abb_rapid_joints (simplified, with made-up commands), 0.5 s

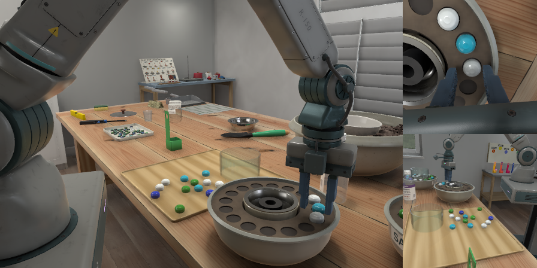R joints 12 37 15 105 -15 39 -30, 564 -7 114, 1 0 -100, 66 -75 0, 34. Torso joints 436. Camera 235 -447 398, 23 94 -27, 97 -25 -2
MoveAbsJ [12.4,37.3,15.2,105.4,-14.6,38.8,-29.9], v10, fine, tool0;
g_MoveTo 33.8;
Set_torso [435.7];

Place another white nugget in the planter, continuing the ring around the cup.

MoveAbsJ [0.2,32.9,14.9,108.1,-12.2,40.4,-9.8], v300, fine, tool0;
